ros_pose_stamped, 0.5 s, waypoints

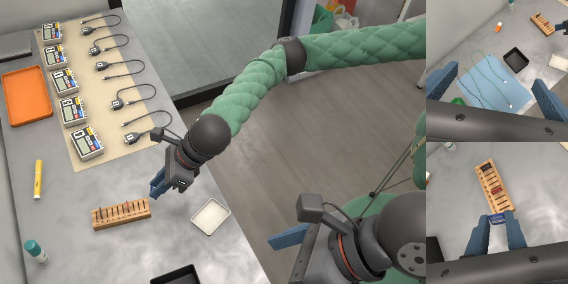R 765 450 100, 53 35 -77, 41 -90 -13, 23. L 471 656 372, 66 17 -73, -9 -95 -30, 110. Camera 472 851 892, 21 -57 -79, -94 -35 0
right_pose: {position: {x: 0.7649, y: 0.4495, z: 0.1003}, orientation: {x: -0.925, y: -0.175, z: -0.310, w: 0.130}}
right_gripper: {position: 0.0230}
left_pose: {position: {x: 0.4710, y: 0.6557, z: 0.3722}, orientation: {x: -0.926, y: 0.097, z: -0.342, w: 0.128}}
left_gripper: {position: 0.1100}

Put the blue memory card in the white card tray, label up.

right_pose: {position: {x: 0.7038, y: 0.4356, z: 0.0937}, orientation: {x: -0.992, y: -0.017, z: -0.080, w: 0.094}}
right_gripper: {position: 0.0003}
left_pose: {position: {x: 0.4709, y: 0.6557, z: 0.3721}, orientation: {x: -0.926, y: 0.097, z: -0.343, w: 0.128}}
